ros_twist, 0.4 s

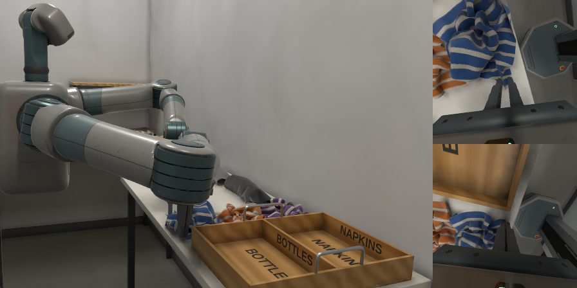R 409 -243 23, 0 24 -97, -100 -8 -2, 2. L 448 -50 14, 1 0 -100, -98 18 -1, 17. Base. Camera 47 -1274 445, 40 90 -16, 92 -40 4

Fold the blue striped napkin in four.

right_twist: {linear: {x: 0.000, y: 0.000, z: 0.000}, angular: {x: 0.00, y: 0.00, z: 0.00}}
right_gripper: {position: 0.000}
left_twist: {linear: {x: 0.005, y: 0.000, z: -0.001}, angular: {x: 0.00, y: 0.00, z: 0.00}}
left_gripper: {position: 0.001}
cmd_vel: {linear: {x: 0.000, y: 0.000}, angular: {z: 0.000}}
